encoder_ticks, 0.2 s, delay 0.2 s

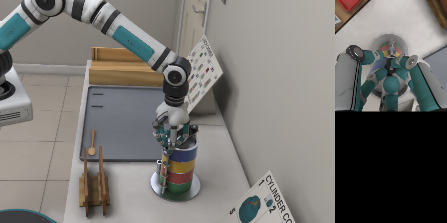R joints 43 37 82 0 61 -110, 511 -424 232, 0 0 -100, 40 92 0, 32, tips 0 -34 147, 14 -7 146, 12 11 146, 13 -17 93, -15 -4 146. Torso joints 697. Base. Camera -69 -1286 997, 46 71 -53, 87 -49 9
2541,2469,2976,2049,2744,798,32,0,-34,147,14,-7,146,12,11,146,13,-17,93,-15,-4,146,697,0,0,2048

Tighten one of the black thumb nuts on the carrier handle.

2539,2470,2978,2047,2742,1305,33,0,-35,147,20,0,148,3,17,148,13,-17,93,-15,-9,147,697,0,0,2048
